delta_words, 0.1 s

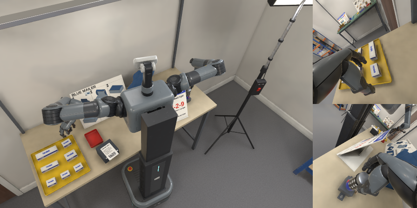R 339 1282 1252, 0 100 1, -79 1 -61, 44, tips 17 16 123, 26 77 125, 6 77 124, -13 40 67. L -547 1295 816, 0 100 0, 57 0 82, 71, tips 17 -3 124, 27 -90 125, 6 -90 125, -13 -40 67. Base. Camera 2290, 4 76 64, 100 -5 0

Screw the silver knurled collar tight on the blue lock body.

R near 1 ccw 29 tipright 1 open 1t500500500i500500500r500500500 L near 1 open 1t500499500i500500500m500500500r500500500 B500500500
